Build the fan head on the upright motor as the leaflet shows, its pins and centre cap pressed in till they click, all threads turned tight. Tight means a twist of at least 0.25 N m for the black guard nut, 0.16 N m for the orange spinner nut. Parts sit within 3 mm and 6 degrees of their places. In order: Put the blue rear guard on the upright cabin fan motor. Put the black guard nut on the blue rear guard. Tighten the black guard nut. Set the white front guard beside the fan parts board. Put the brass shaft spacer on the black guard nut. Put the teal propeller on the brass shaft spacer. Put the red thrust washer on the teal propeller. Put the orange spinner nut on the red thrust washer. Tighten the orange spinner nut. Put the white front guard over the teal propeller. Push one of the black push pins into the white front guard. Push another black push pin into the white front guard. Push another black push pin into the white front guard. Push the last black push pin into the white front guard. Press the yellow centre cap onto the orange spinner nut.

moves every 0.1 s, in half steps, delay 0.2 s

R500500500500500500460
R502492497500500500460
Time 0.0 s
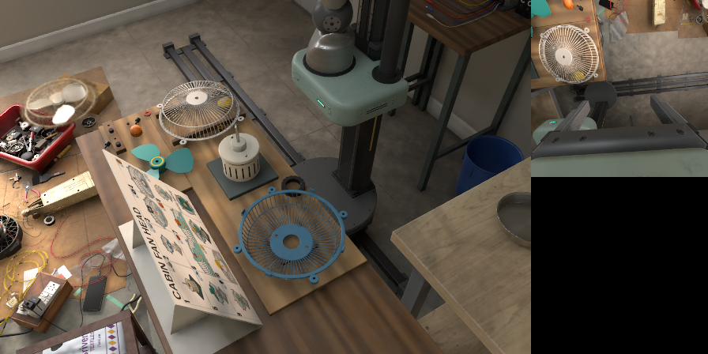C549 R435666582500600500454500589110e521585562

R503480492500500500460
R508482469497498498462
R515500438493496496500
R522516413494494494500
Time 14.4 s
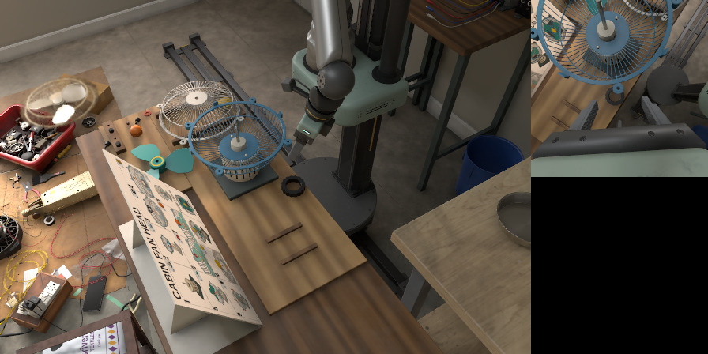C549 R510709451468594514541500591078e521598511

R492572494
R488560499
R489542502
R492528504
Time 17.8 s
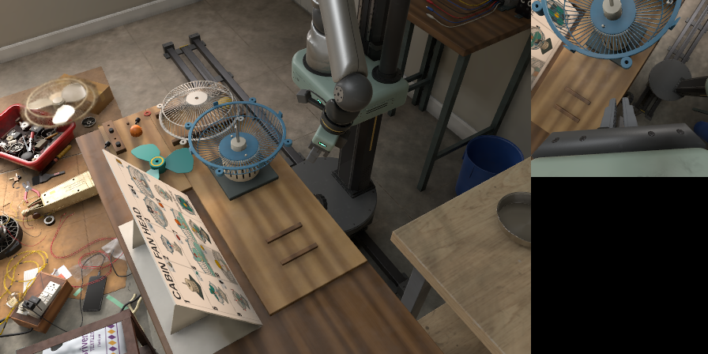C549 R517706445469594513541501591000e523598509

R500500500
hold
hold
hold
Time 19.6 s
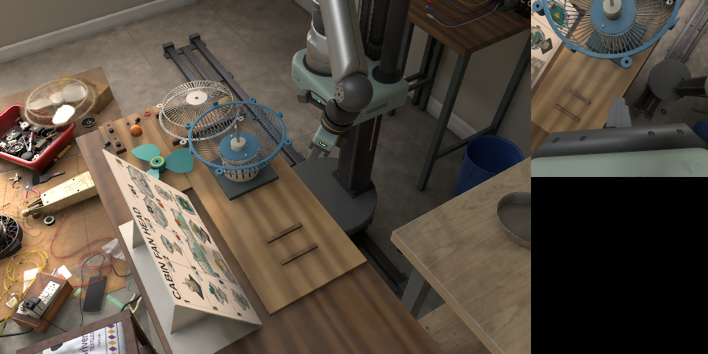C549 R518706444468594513540500592000e524598509

B500500534
B500500541
B500500548
B500500555
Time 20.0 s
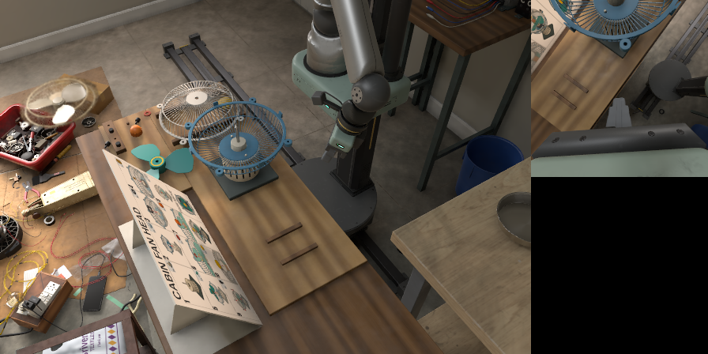C549 R528706442467594511532500595000e530598507

B500500560
B500500565
B500500570
B500500574
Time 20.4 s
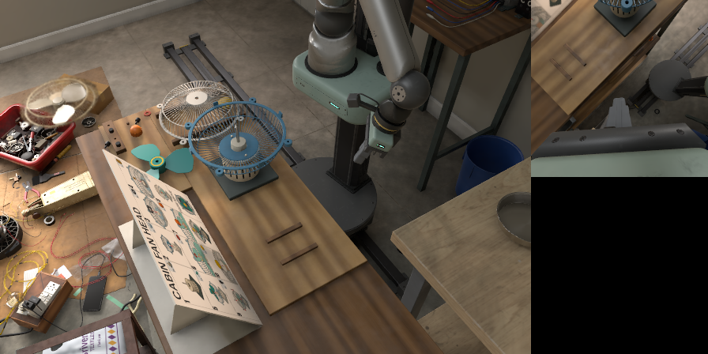C549 R550706440466594505515500599000e540598504

B500500576
B500500579
B500500581
B500500582
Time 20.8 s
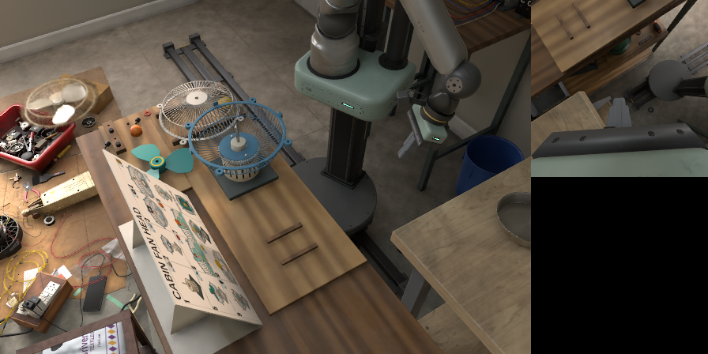C549 R578706444466594497492500600000e554598504

B500500582
B500500582
B500500580
B500500578
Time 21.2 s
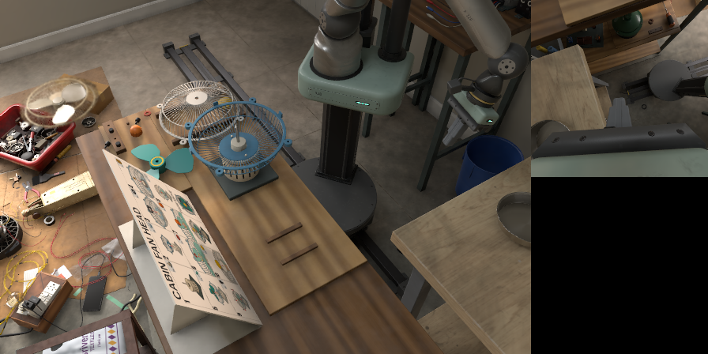C549 R607706455467594488467500595000e569598507

B500500575
B500500572
B500500568
B500500563
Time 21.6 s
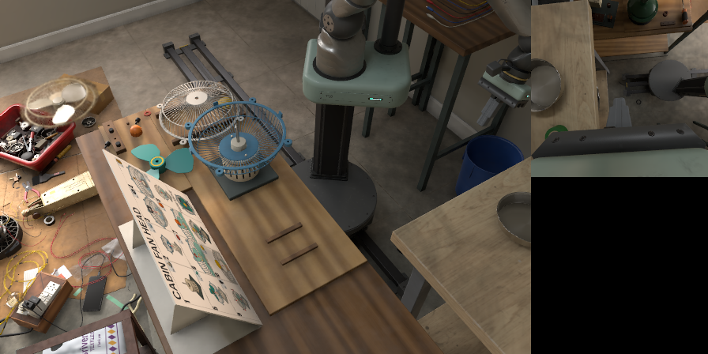C549 R628706470471594482449500586000e579598512

B500500558
B500500552
B500500545
B500500538
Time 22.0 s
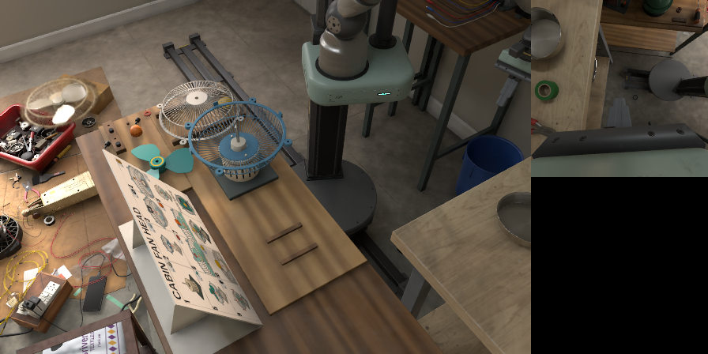C549 R646706489475594476431500573000e590598521

B500500531
B500500523
B500500515
B500500508
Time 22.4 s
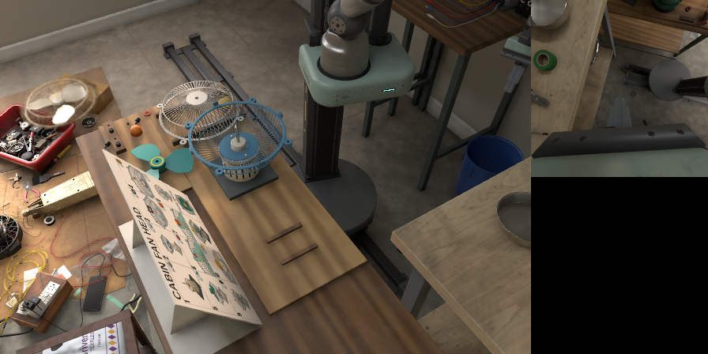C549 R654706500478594473424500565000e594598525

B496499502
B487496500
B475492500
B462489500
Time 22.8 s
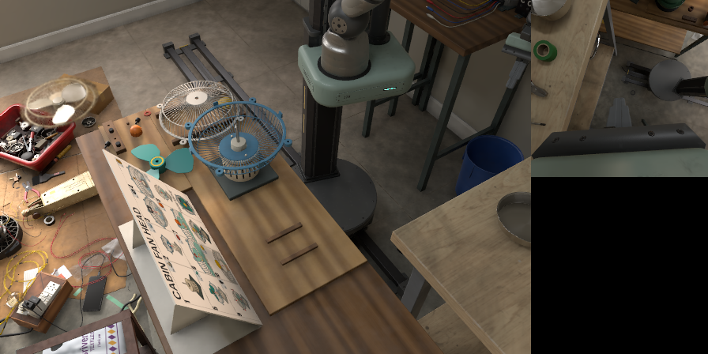C549 R655706503479594473422500563000e593598528

B452487500
B445484500
B442483500
B441483500
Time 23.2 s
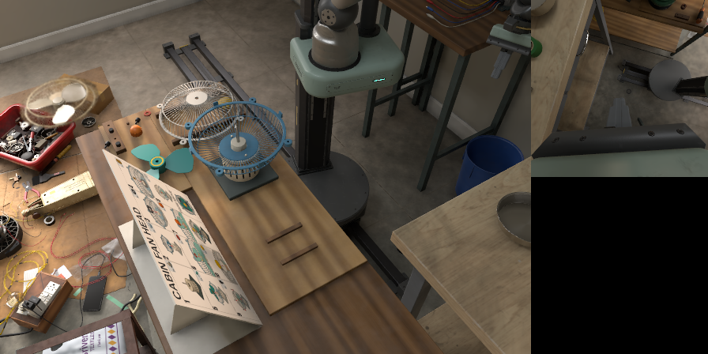C549 R646706520479594473422500563000e583598545

B443483500
B447485500
B454487500
B464489500
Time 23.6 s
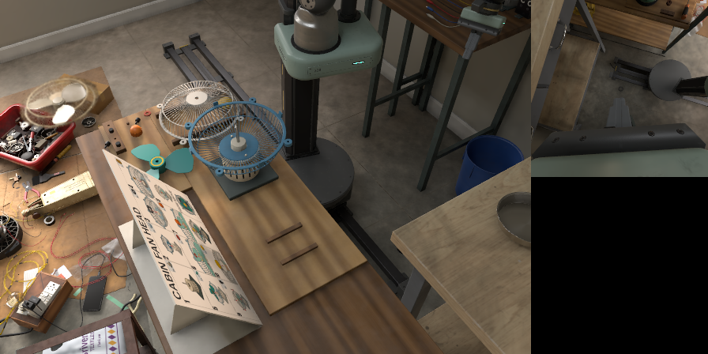C549 R634706540479594473422501563000e573598563

B476493500
B489497500
hold
hold
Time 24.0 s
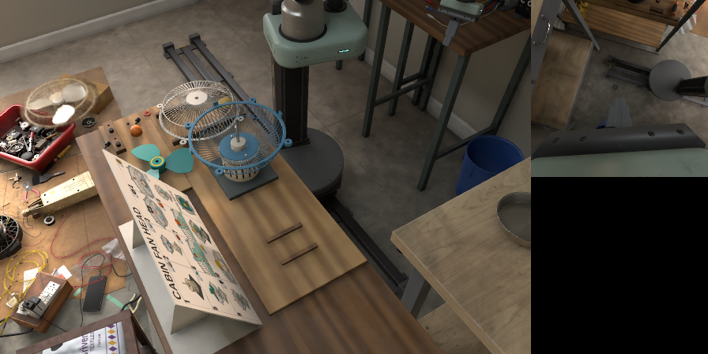C549 R626706556479594473422501563000e565598579

hold
hold
hold
R503516492501490498540
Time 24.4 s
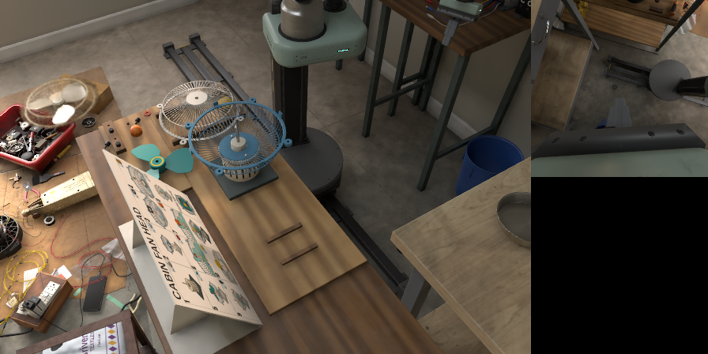C549 R626706556479594473422501563000e565598579

R504534483505478496540
R508554474508466496540
R512570467511456495540
R511580462513450494500
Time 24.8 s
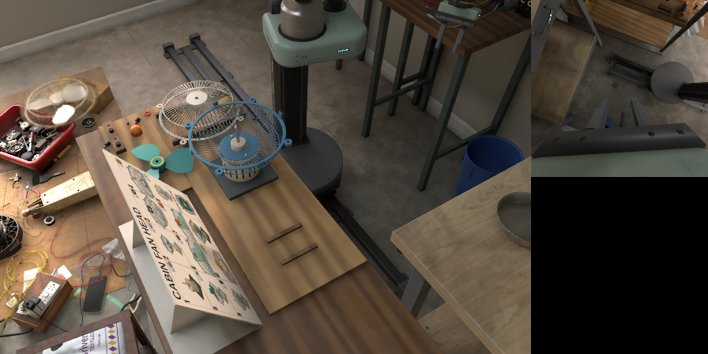C549 R627713552485595473414500551055e566600576

R509582461515448496500
R510584463515448496500
R510584463514450497500e507554425
R509584465513452499500
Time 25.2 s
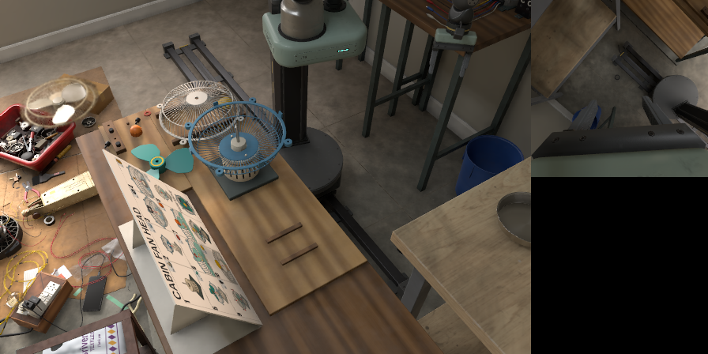C549 R629731544497598481401500514081e569608563

R508586467513454499500
R507588471512458501500
R504588472511462502500
R504590476511466502500
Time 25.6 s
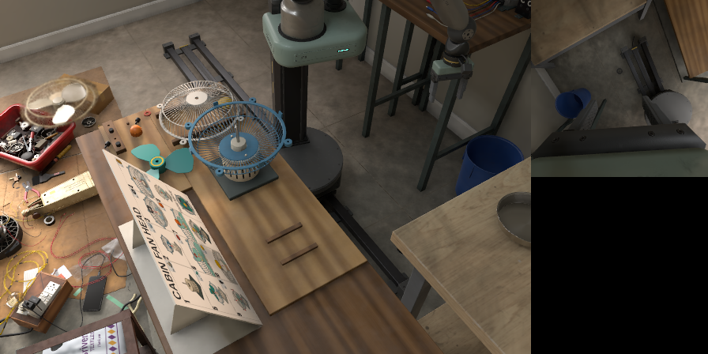C549 R631748538502599489401500483081e570619551

R504592479508470503500e510586449
R503594481506474502500
R503594485504478501500
R501596488503482502500
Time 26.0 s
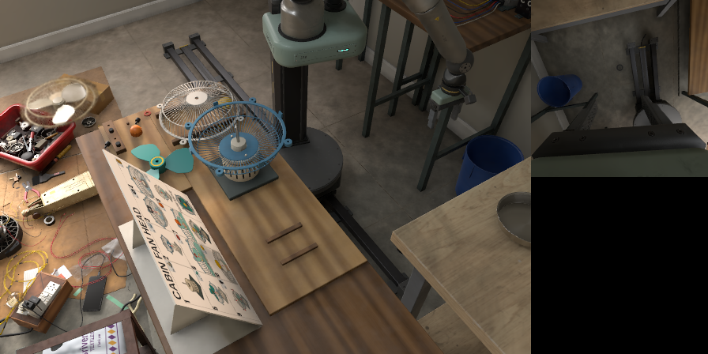C549 R632770532501600497410500457081e574642536

R501598491503486502500
R500600493502492501500e518588488
R501600496500494500500e518586495
R501602498e521590502
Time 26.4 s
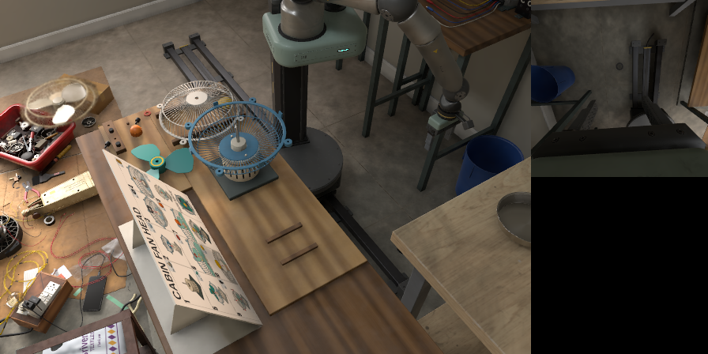C549 R632792530500600500415500447081e578661532

R500602500
R500600500
R500596500
R500584500
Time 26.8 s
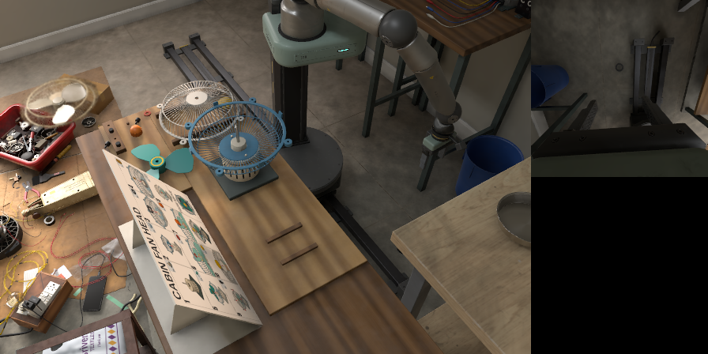C549 R632815530499600500416500446081e582681533

R500568500
R500548500
R500530500
R501514498
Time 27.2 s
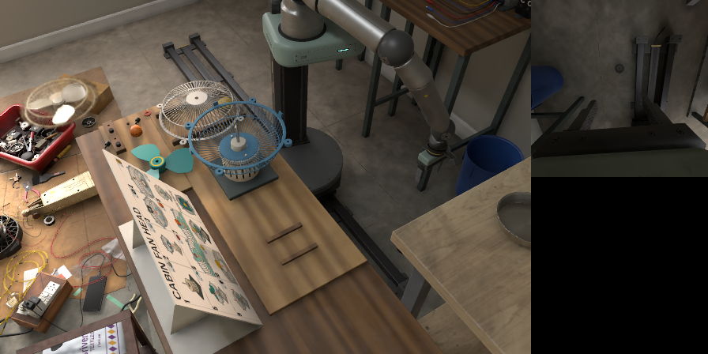C549 R632830530500600500416500446081e583696537

hold
hold
hold
hold
hold
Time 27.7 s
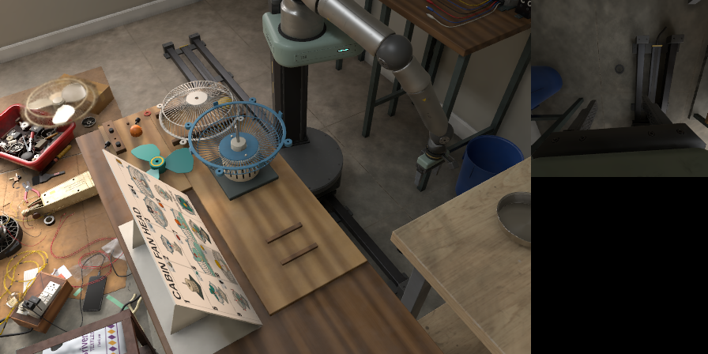C549 R632832530500600500416500446081e583698537

hold
R501500498
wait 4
R500506500e493510496
R500514500e493516496
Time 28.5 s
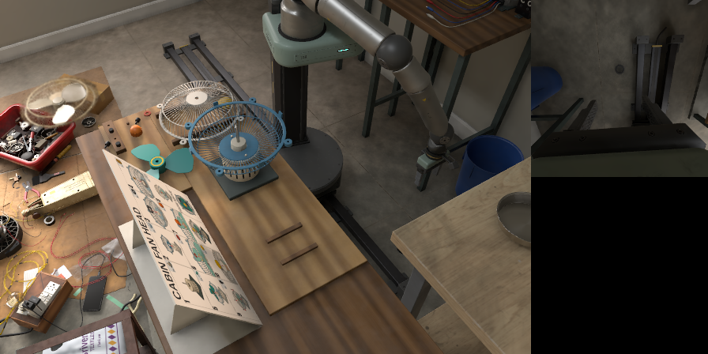C549 R632832530500600500416500446081e583698537

R500520500e498520499
R502524501e500524500
R500530500e500530500
R500538500e500536500
